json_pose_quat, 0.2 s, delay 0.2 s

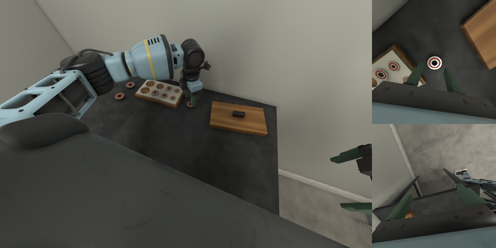R 395 -329 909, -2 0 -100, -100 0 2, 110. L 584 172 829, 0 0 -100, -67 -74 0, 51. Base. Head 23 57. Camera 191 27 1258, 50 21 -84, 39 -92 0
{"right": {"position": [0.395, -0.329, 0.909], "rotation": [0.006, 0.707, -0.708, -0.005], "gripper": 0.110}, "left": {"position": [0.584, 0.172, 0.829], "rotation": [0.001, 0.933, -0.361, -0.001], "gripper": 0.051}, "base": [0.000, 0.000, 0.000], "head": [0.400, 0.999]}

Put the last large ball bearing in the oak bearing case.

{"left": {"position": [0.585, 0.170, 0.825], "rotation": [0.002, 0.933, -0.361, 0.000]}}
